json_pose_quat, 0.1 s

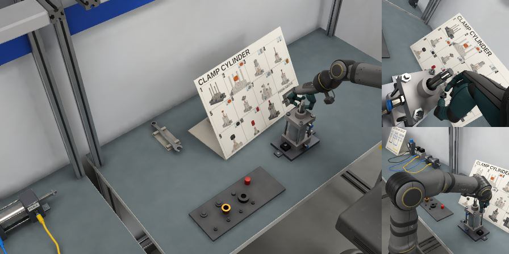R 486 51 137, 0 -1 -100, 92 39 -1, 11, tips 15 23 91, 14 56 92, 5 37 62. Base. Camera -191 990 1220, 56 -40 -72, -61 -79 -3
{"arm": {"position": [0.486, 0.051, 0.137], "rotation": [0.000, -0.551, -0.834, 0.004], "gripper": 0.011, "thumb": [0.015, 0.023, 0.091], "index": [0.014, 0.056, 0.092], "middle": [0.005, 0.037, 0.062]}, "base": [0.000, 0.000, 0.000]}

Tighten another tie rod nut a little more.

{"arm": {"position": [0.487, 0.052, 0.137], "rotation": [-0.001, -0.471, -0.882, 0.004], "index": [0.014, 0.057, 0.092]}}
